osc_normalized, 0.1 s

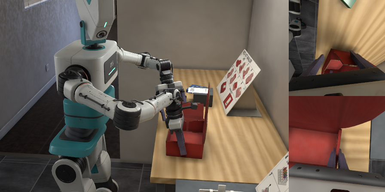R 492 -124 30, 25 0 -97, 1 -100 1, 9. L 427 134 68, 30 -40 -86, 85 52 6, 110. Base. Camera 572 -1452 830, -17 91 -38, 98 19 1

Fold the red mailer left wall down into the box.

[0.000, 0.000, 0.000, 0.000, 0.000, 0.000, 1.00, -0.003, -0.061, 0.018, 0.116, -0.037, 0.012, -0.72, 0.000, 0.000, 0.000]
